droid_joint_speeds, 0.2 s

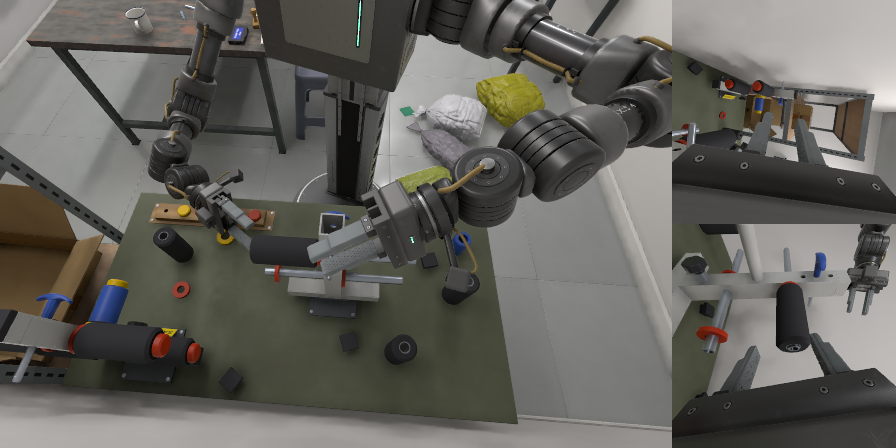R joints 32 18 -30 92 -44 7 115, 581 13 283, 31 95 2, -20 5 98, 71. L joints 106 60 -99 107 -19 5 -4, 646 223 511, 63 -72 -30, 3 -36 93, 32. Torso joints 836. Base. Camera 771 290 884, -42 -17 -89, -38 92 0

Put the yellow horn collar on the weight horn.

[-0.05, 0.47, -0.09, 0.48, -0.12, -0.59, -0.23, 0.35, 0.00, 0.00, 0.00, -0.01, 0.00, 0.01, 0.00, 0.71, 0.000, 0.000, 0.000, 0.00]
